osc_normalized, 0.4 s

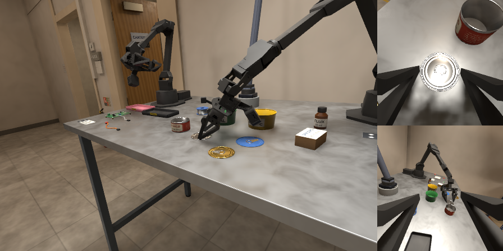R 288 -305 1082, 5 99 -11, 95 -1 31, 66. L 432 26 862, 21 -51 -83, -92 -38 0, 66. Camera 894 335 1060, -75 -59 -30, -60 80 -8

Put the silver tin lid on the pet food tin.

[0.000, 0.000, 0.000, 0.000, 0.000, 0.000, -1.00, 0.026, -0.034, 0.000, 0.000, -0.008, 0.005, -1.00]
